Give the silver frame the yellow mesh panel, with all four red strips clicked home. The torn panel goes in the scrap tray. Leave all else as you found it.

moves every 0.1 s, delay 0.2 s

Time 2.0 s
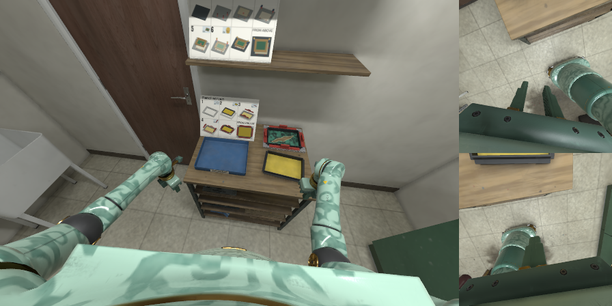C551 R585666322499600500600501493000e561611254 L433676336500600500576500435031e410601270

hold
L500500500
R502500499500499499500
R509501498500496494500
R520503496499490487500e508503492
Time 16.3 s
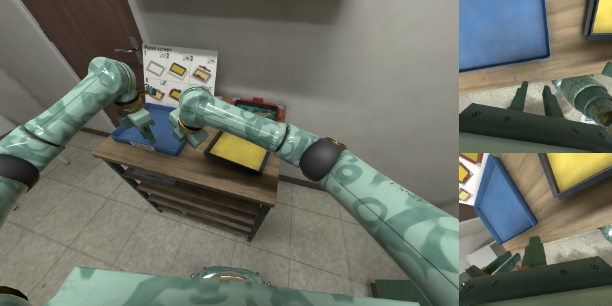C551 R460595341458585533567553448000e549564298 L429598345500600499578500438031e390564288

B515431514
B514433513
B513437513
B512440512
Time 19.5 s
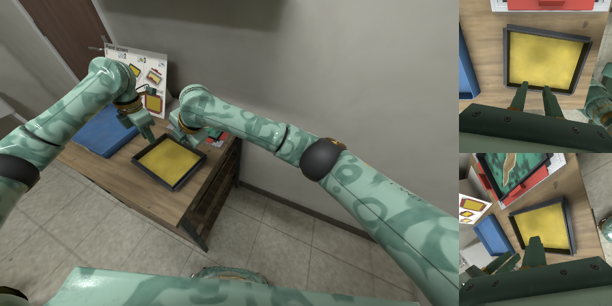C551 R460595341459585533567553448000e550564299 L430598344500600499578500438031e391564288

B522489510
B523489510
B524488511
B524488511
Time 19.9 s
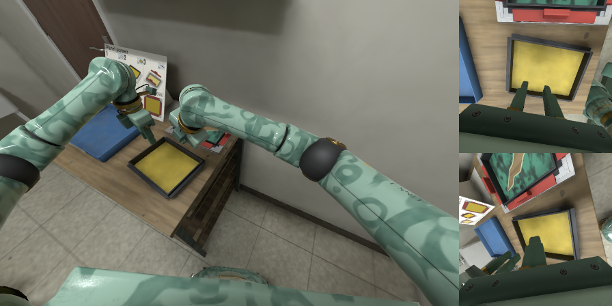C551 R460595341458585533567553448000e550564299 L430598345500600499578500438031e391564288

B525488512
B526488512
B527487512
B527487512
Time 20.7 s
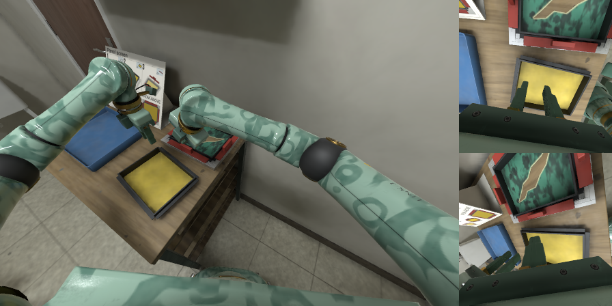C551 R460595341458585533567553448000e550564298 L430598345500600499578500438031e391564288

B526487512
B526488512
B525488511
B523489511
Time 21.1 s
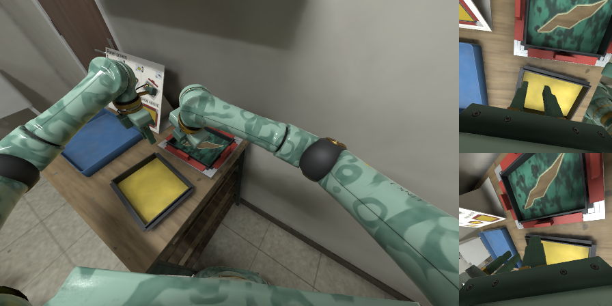C551 R460595341458585533567553448000e550564298 L429598345500600499578500438031e391564288

B522489510
B522489510
B521490509
B519491508
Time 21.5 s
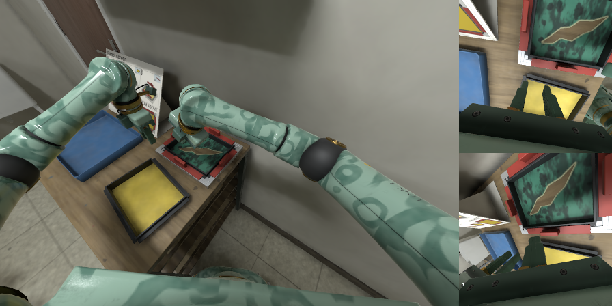C551 R460595341459585533567553448000e550564300 L430598345500600499578500438031e391564288

B517492508
B515493508
B514493507
B513494505
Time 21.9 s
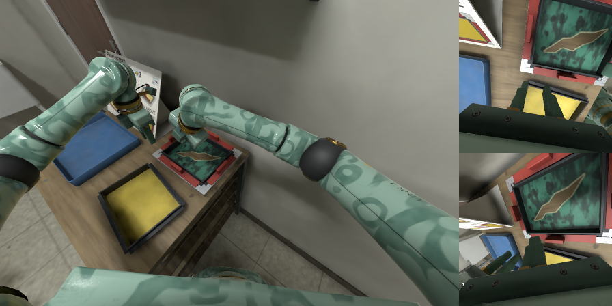C551 R460595341458585533567553448000e550564298 L430598344500600499578500438031e391564288

B511495504
B509495504
B507496504
B505498502
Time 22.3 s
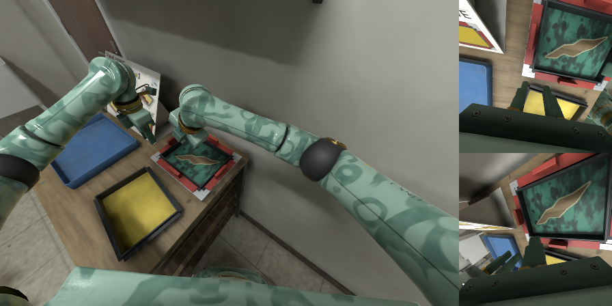C551 R460595341458585533567553448000e550564298 L430598344500600499578500438031e391564287

hold
hold
hold
hold
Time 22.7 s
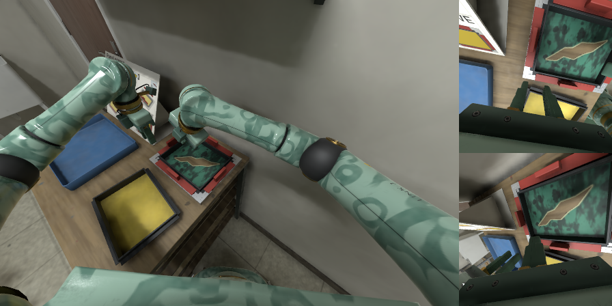C551 R460595341458585533567553448000e550564298 L430598344500600499578500438031e391564287

hold
hold
hold
R499500498 L503499505
R497501497 L506500513
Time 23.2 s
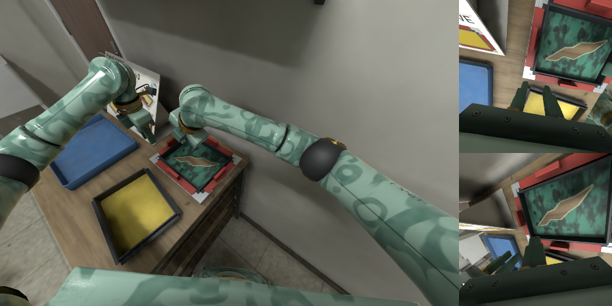C551 R460595341458585533567553448000e550564298 L430598344500600499578500438031e391564288

R496507496 L511506526
R495515495 L515512536501499500500
R494525495 L518519540
R494531495 L516524536
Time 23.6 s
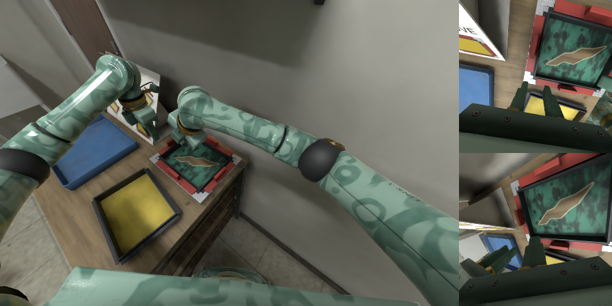C551 R458599340459585533567553448000e549565297 L434601355500600499579499438031e400565294

R494535494 L511526524
R494537494 L506525513e520514502
R496535496 L502519505
R499531498 L500513501
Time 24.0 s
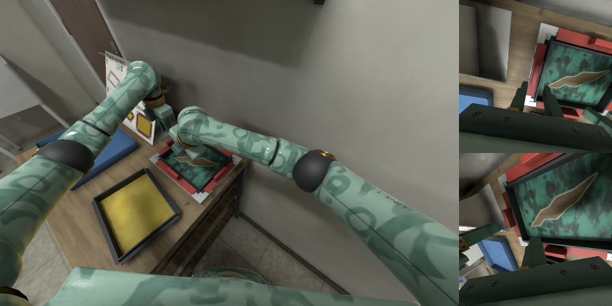C551 R456611338458585533567553448000e546573293 L438610365500600499579499438031e414570300

R500523499 L500506500
R500516499 L500503499
R500507499500499500500
hold
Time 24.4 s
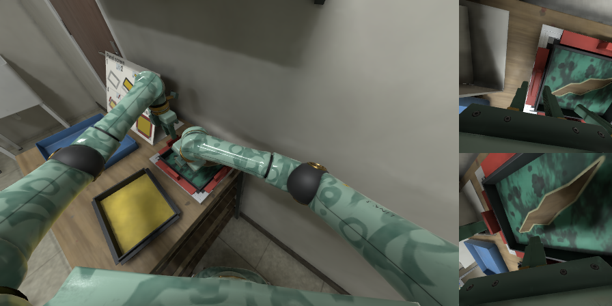C551 R455623337458585533567553448000e545577291 L438615366500600500579500439031e415572299

R500500500
hold
hold
R500499499
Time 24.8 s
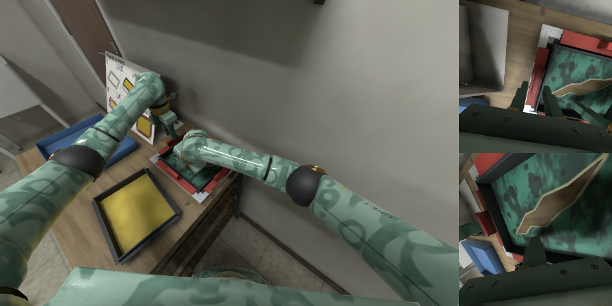C551 R455625337458585532567553448000e545577290 L438615366500600500579500438031e415572299

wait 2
L501499499
R501499499
hold
L500499500
hold
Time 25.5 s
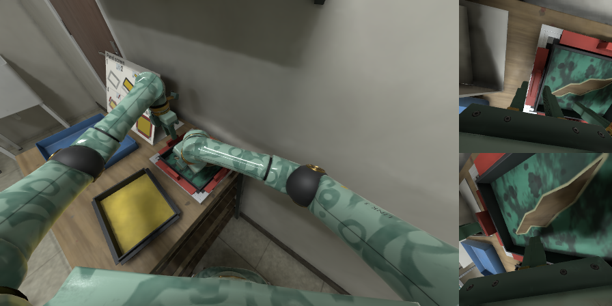C551 R456625337458585532567553448000e545577290 L438615366500600500579500438031e415572299

hold
R500505499 L500506499
R499511499 L500513499
R499514500 L500516499
R500513500 L500513499
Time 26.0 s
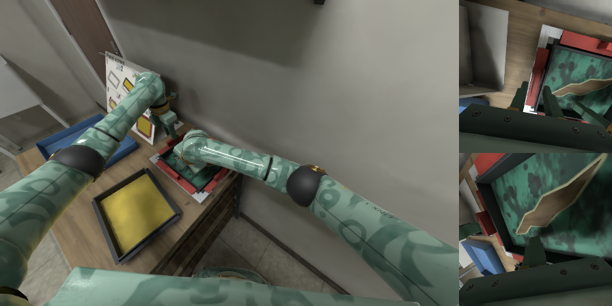C551 R455627337458585532567553448000e545578290 L438618366500600500579500438031e415573299

R501511499 L500509499
R501513499
R501513499 L499502501
hold
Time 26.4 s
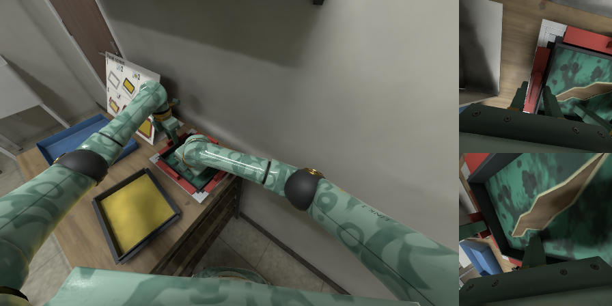C551 R455629338457584533567554449000e544580289 L438622366500600500579500438031e415575298

L500500501500500500469
L500500501
hold
hold
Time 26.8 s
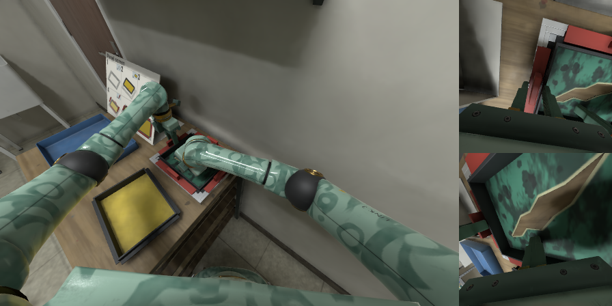C551 R455629338457584534567555449000e545580289 L438622366500600500579500438011e415575298

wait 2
L500498500
L500495500
L500493500
L500491501
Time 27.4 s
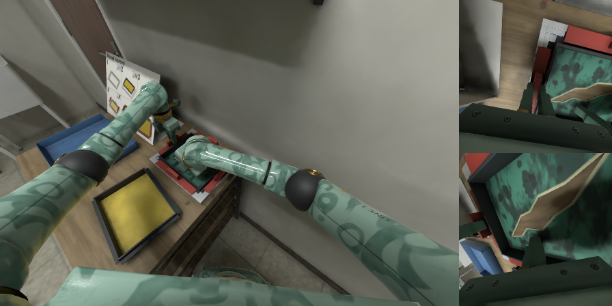C551 R455629338457584534567555449000e545580289 L438621366499600500579501439011e415575298

L499490501
L499489501
L499493501
hold
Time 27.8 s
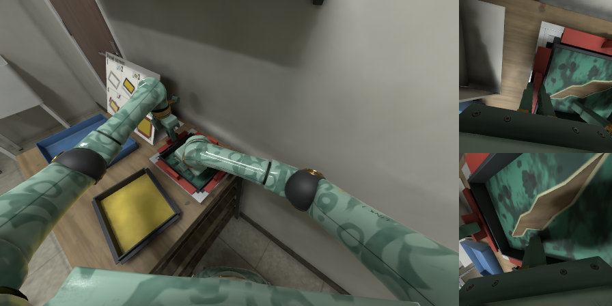C551 R455629338457584534567555449000e544580289 L438618366500600500579500438011e414573299

hold
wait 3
L499501502
hold
hold
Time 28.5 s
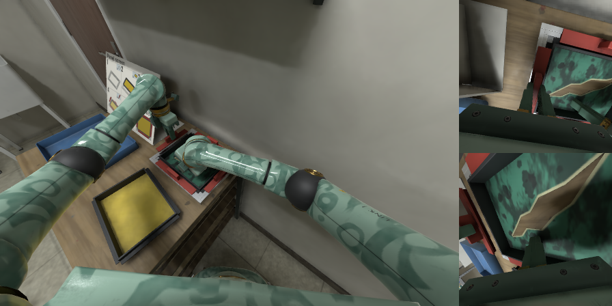C551 R455629338457584534567555449000e545580289 L438616366500600500579500438011e414573299

hold
R501506499 L494501498
R501499499e501495503 L487501493
R504491499 L475500485
R509484499499500499500 L465499478
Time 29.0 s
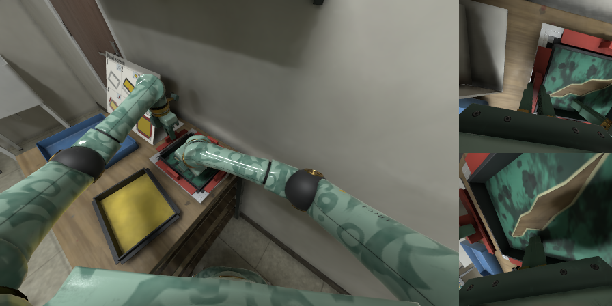C551 R455628337457584533567554449000e545579290 L437617365500600500579500438011e412573297

R521487498498500498500 L458499473
R534496497497500497500 L456500473499499500500
R544500497496500496500 L463503477
R547501497496500495500 L472506482
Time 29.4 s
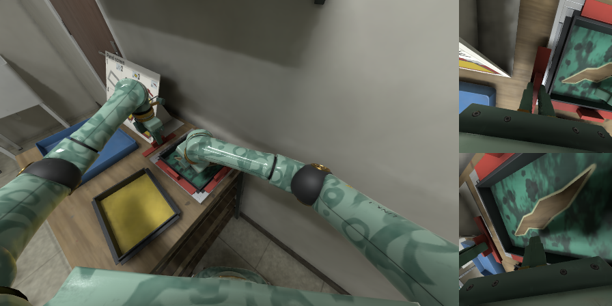C551 R464624337460586531568550447000e553578292 L420617355500600501579501439011e397574287

R537501497497500496500 L484512489e493507487
R524500498498500497500 L492517495
R512500499 L498518499
L500514500
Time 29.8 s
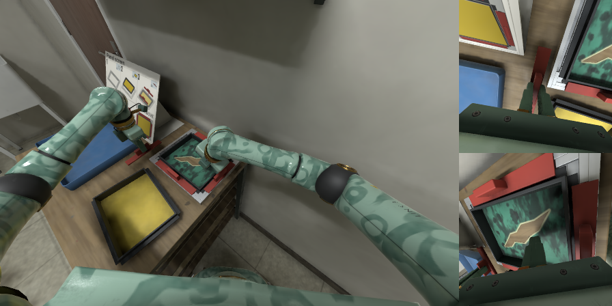C551 R478624336464589528571545446000e565578292 L412620350500600500579500439011e392577281

L500507499
R500500499 L500503499
hold
hold
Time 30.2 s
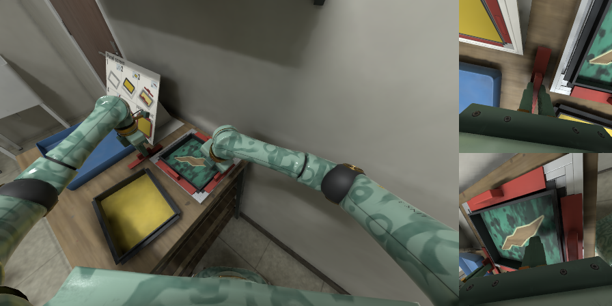C551 R480624336465590527571544445000e566578292 L411625350500600500579500439011e393578281

hold
hold
hold
R500501501
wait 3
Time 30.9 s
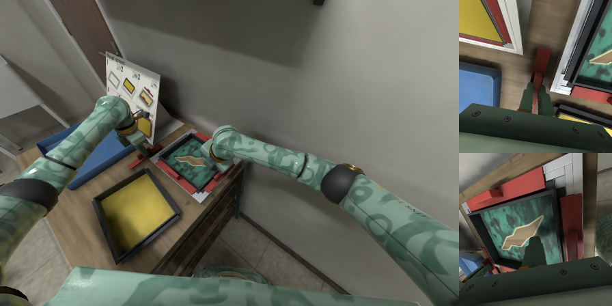C551 R480625336465590527571544445000e566578292 L411625350500600500579500439011e393578281

L500501499500500500519
L500500500
L500499500
R500499499
hold
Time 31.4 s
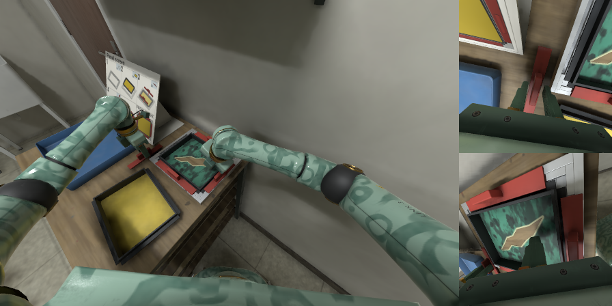C551 R480625336465590527571544445000e566578292 L411625350500600500579500439030e393578280

hold
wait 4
L500499498
hold
hold
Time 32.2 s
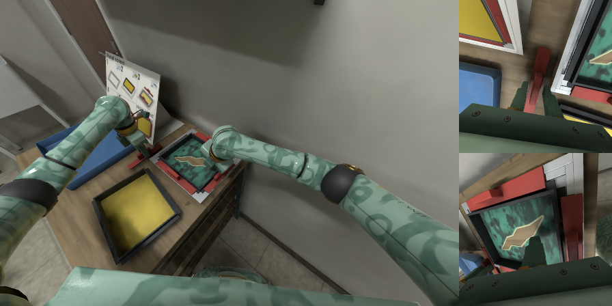C551 R480625336465590527571544445000e566578292 L411625349500600500579500439030e393578280

hold
L501492500
L501484500500501500500
L504479500500503500500
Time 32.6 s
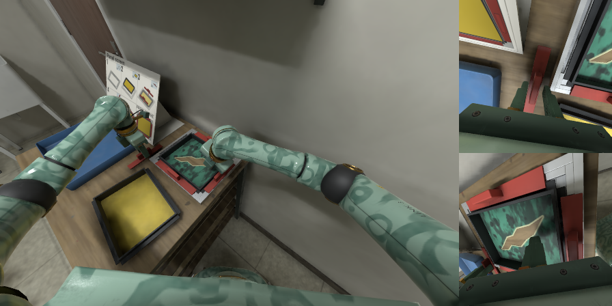C551 R480625336465590527571544445000e566578292 L412624349500600500579500439030e393577280

L510479501500506500500
L522485505500514500500
L535494508500522500500
L546499510499529500500
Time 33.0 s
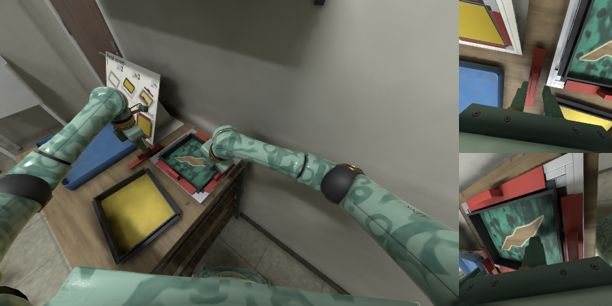C551 R480625336465590527571544445000e566578292 L414616350500600500575500434030e393574284

L552499511500533500500e535508521
L555499512500535500500e540508521
L555500512500535500500e541506520
L555499512501535500500e542502519
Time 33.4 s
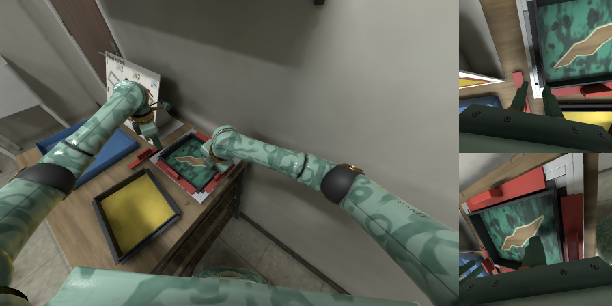C551 R480625336465590527571544445000e566578292 L434615355500600499539500408030e407577292

L556499512501535500500e544500516
L555499512501535499500e547497515
L555499512501535499500
L551499511501532500500
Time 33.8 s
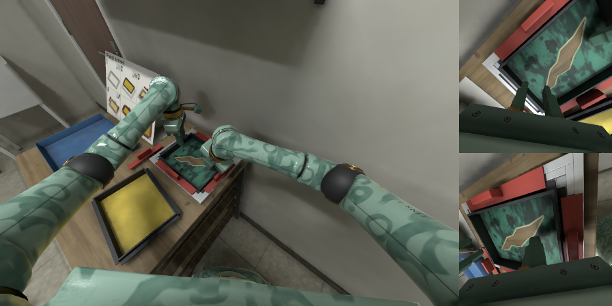C551 R480624336465590527571544445000e566578292 L458615360500600499488499401030e426576300

L545500510501528500500
L532500507501521500500
L519499504501513500500
L508499502
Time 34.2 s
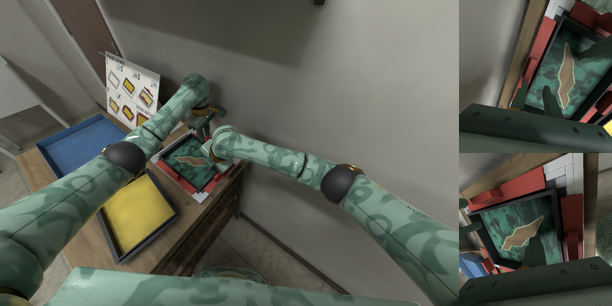C551 R480625336465590527571544445000e565578292 L479615365500600499443499418030e443572304

L503500501501502499500
hold
hold
hold
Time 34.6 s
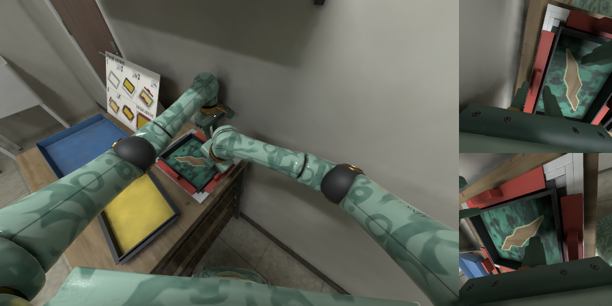C551 R480625336465590527571544445000e566578292 L482615366500600500439500421030e445571305

R500506500 L500506498
R500513500 L500513497
R500515499 L499516498
R500514499 L499513500
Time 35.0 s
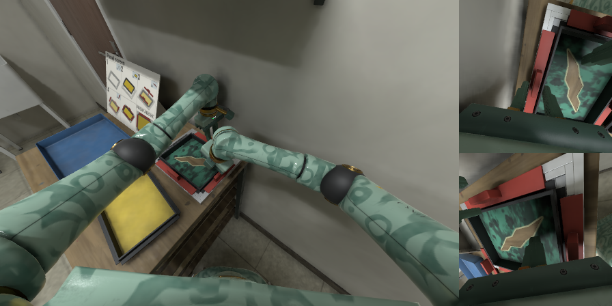C551 R480627336465590527571544445000e565580291 L482618366500600500439500421030e445572304

R500512499 L500509499
R500514499 L500505500
R500514499
hold
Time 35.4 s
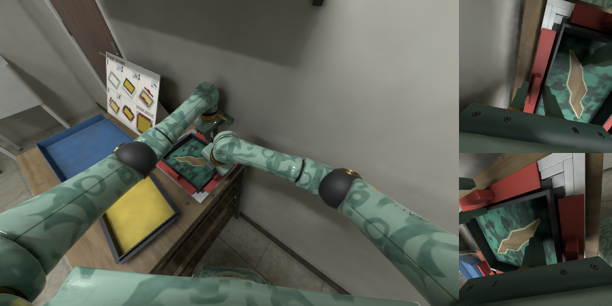C551 R480629337464589528571545446000e565581291 L481623366500600500439500421030e444574304

L500500501
L500500501500500500470
hold
hold
hold
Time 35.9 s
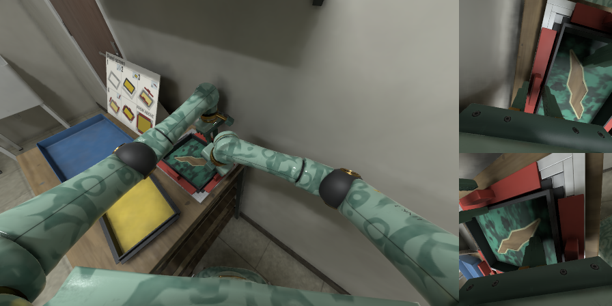C551 R480629337464589528571545446000e565581291 L481623366500600500439500421011e445574304

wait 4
L499501502
L499501503
hold
hold
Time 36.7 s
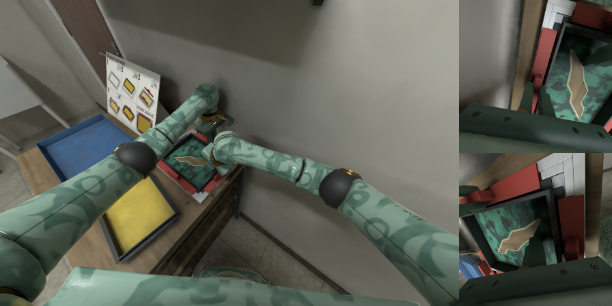C551 R480629337464589528571545446000e565581291 L481623366500600500439500421011e445573304

L499499502
L499496502
L499493502
L499492502
L499490501
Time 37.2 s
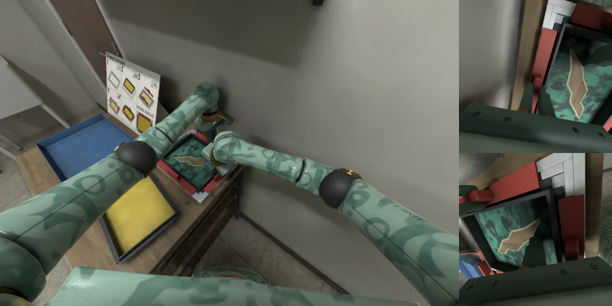C551 R480629337464589528571545446000e565581291 L481621366500600500439500421011e445573305

L499489501
L500493501
hold
L500500501
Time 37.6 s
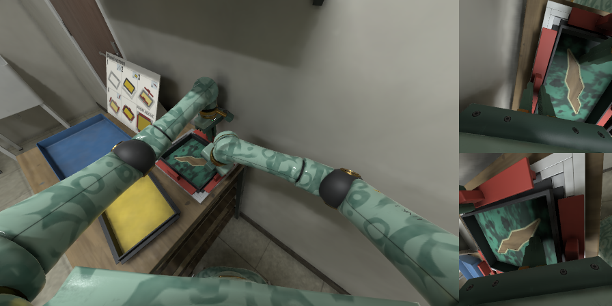C551 R480629337464589528571545446000e565581291 L481617366500600500439500421011e444572305

hold
R500513499 L499499501
R500508499e499499501 L499495501
R500501499 L499491501
R499493498 L497490500500499500500
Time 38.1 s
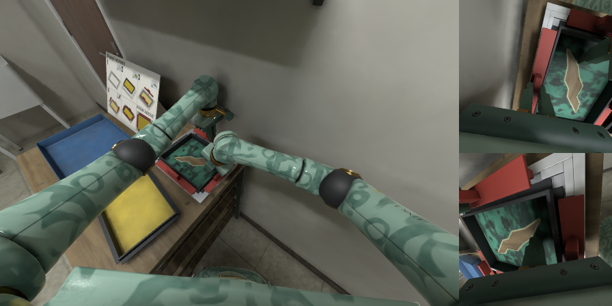C551 R480629337464589528571545446000e565580291 L481616366500600500439500421011e444572305

R496486496 L494492497500497500500
R490487490 L483496493499492500500
R485494485 L470499490499486500500
R485499486 L458500487500480500500
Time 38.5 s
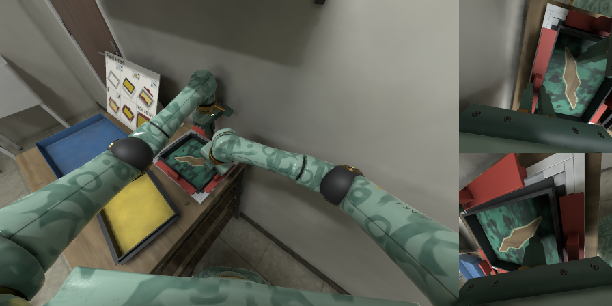C551 R478625334465590527571544445000e564578292 L478613365500600500443500418011e440572304

R488499489 L451501484499476500500
R494500493 L447501483499474500500
R498500497 L447500482499474500500
L446500482499474500500
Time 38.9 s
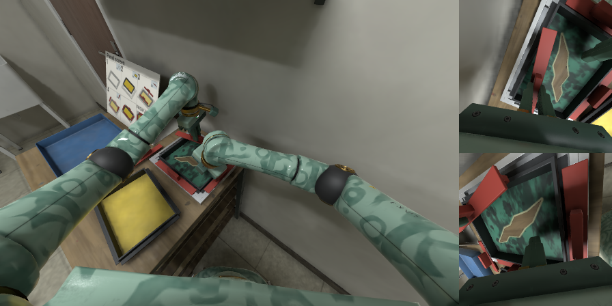C551 R473625330465590527571544445000e561579292 L459613359500600501473501404011e422577299

L446501483499474500500e457500479
L446501483499474500500e459499477
L447500483499474500500e460496476
L447500483499474500500e462493475
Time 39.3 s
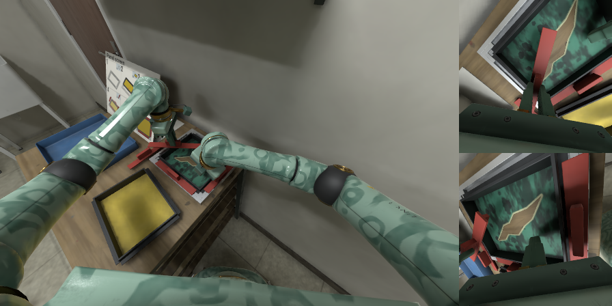C551 R473625329465590527571544445000e561579292 L436613351500600501511501401011e403577290

L446500483499474500500e465491473
L446500483499474500500e467490472
L447500483500474500500e470489472
L449500483500475500500e473489473
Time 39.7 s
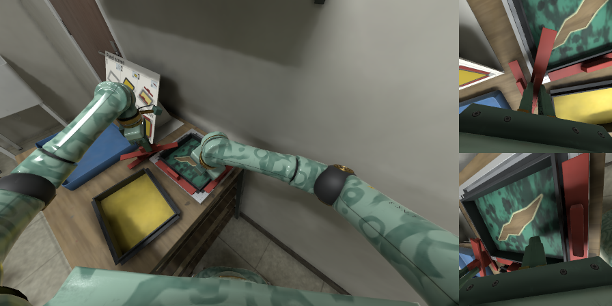C551 R473625330465590527571544445000e561579292 L416613345500600500543500410011e388574278

L451499484500476500500
L461500487499481500500
L472502491499486500500
R500500500 L484509495500492500500
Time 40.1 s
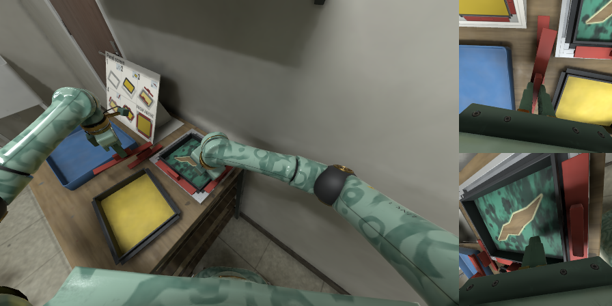C551 R473625329465590527571544445000e562579292 L395613338500600500572500431011e378569268

L493516498500497501500
L499521499
L501522499
L501519499
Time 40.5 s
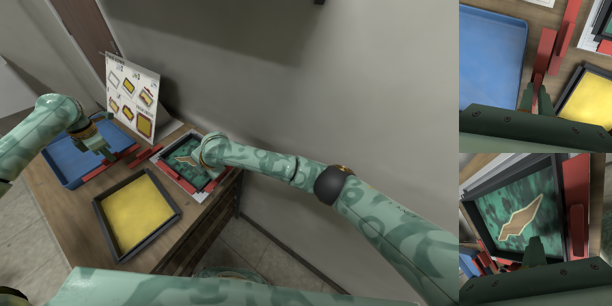C551 R473625330465590527571544445000e561579292 L389619336500600499579500439011e378570265

L500514500
hold
L500503499
hold
